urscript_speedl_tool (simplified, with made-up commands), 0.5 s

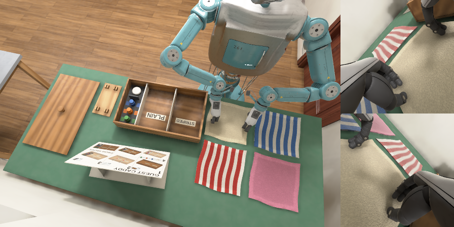R 215 1047 398, 0 100 -2, -11 -2 -99, 23, tips 16 30 122, 21 66 124, 4 70 124. L 391 1047 347, -1 100 -3, 44 3 90, 19, tips 16 -33 122, 21 -65 124, 4 -70 124. Base. Camera 1063, -4 93 37, 100 4 0

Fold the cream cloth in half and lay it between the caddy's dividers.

right: speedl(in_tool([0.000, 0.001, 0.005, 0.00, 0.00, 0.00]), a=5)
right: rq_move(221)
right: set_thumb([0.000, -0.004, 0.004])
right: set_index([0.000, -0.003, 0.000])
right: set_middle([0.000, -0.008, 0.000])
left: speedl(in_tool([0.001, 0.000, 0.002, 0.00, 0.00, 0.00]), a=5)
left: rq_move(225)
left: set_thumb([-0.002, 0.010, 0.005])
left: set_index([0.000, -0.001, 0.001])
left: set_middle([0.000, 0.006, 0.002])
set_base([0.000, 0.000, 0.000])
